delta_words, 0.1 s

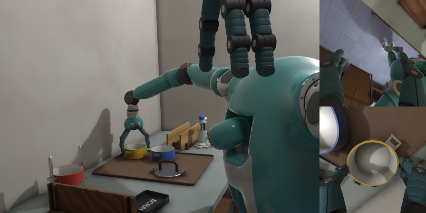R -134 403 1432, 1 100 1, -95 1 -31, 105, tips 0 -62 147, 12 60 147, -12 60 147. L 71 4 347, 0 100 0, -13 0 99, 126, tips 0 75 145, 12 -74 147, -12 -74 147. Base. Camera 454, -1 15 99, 100 4 0

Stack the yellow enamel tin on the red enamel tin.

R left 1 up 34 away 1 tipaway 0 close 15t500517501i500486501m500484501 L right 0
